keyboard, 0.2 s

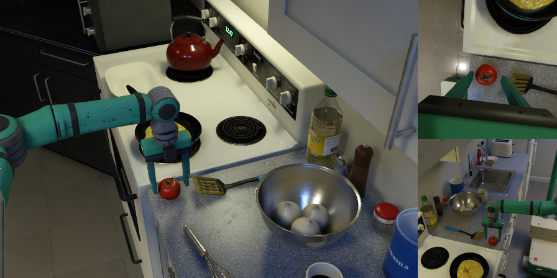R -132 889 974, 0 100 0, 94 0 33, 82. Camera 934, -1 60 80, 100 2 0

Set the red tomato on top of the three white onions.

> a3 f12 w4
